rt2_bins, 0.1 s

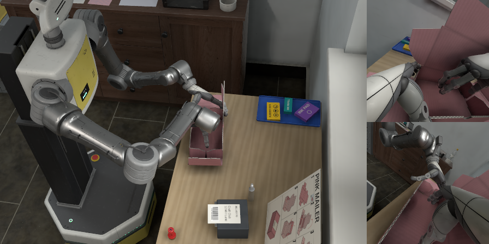R 583 17 806, -1 -1 -100, -8 100 0, 104, tips 9 -10 133, 25 112 135, 7 112 135, -11 43 71. L 559 114 788, 10 -81 -58, -95 -25 18, 104, tips 6 39 115, 25 -143 111, 6 -143 112, -11 -143 108. Base. Camera 806 -1146 2259, -17 63 -76, 98 19 -6

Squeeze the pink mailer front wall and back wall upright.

0 128 128 128 128 128 128 0 128 128 128 128 128 128 128 128 128 128 128 128 128 128 128 128 128 128 0 128 128 128 128 128 128 128 128 128 128 128 128 128 128 128
